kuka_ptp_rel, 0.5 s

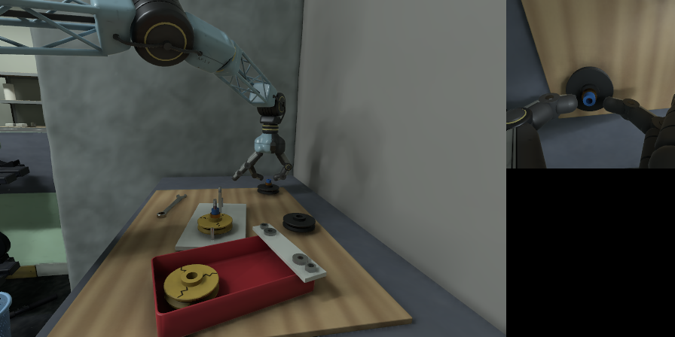R joints -17 79 47 45 -49 71 -120, 833 495 66, 0 0 -100, -99 16 0, 36, tips 0 -31 158, 30 124 157, 0 28 160, -30 123 159. Torso joints 541. Camera 629 -373 299, 16 96 -21, 99 -16 2

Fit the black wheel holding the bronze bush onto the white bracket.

PTP_REL {A1 -0.27, A2 0.98, A3 -0.44, A4 -0.49, A5 -0.05, A6 -0.75, A7 -0.14}
GRIP(33.7)
SET_thumb({thumb_x 0.0, thumb_y 2.2, thumb_z -0.1})
SET_middle({middle_x 0.0, middle_y -1.1, middle_z 0.1})
